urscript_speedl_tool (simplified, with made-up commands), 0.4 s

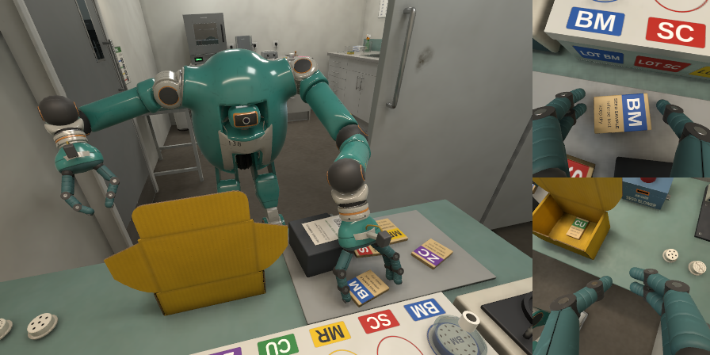R -407 327 465, 33 82 -46, -80 -1 -60, 23, tips 0 -21 145, 12 19 147, -12 19 147. L 193 468 336, 19 88 -44, -94 4 -33, 99, tips 0 59 146, 12 -57 147, -12 -57 147. Base. Camera 504, -3 51 86, 100 5 0

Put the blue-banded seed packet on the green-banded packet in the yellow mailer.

right: speedl(in_tool([0.000, 0.000, 0.000, 0.00, 0.00, 0.00]), a=5)
right: rq_move(207)
right: set_thumb([0.000, 0.000, 0.000])
right: set_index([0.000, 0.000, 0.000])
right: set_middle([0.000, 0.000, 0.000])
left: speedl(in_tool([-0.015, 0.002, 0.027, 0.01, 0.00, 0.00]), a=5)
left: rq_move(73)
left: set_thumb([0.000, -0.009, 0.001])
left: set_index([0.000, 0.009, 0.001])
left: set_middle([0.000, 0.008, 0.001])
set_base([0.000, 0.000, 0.000])
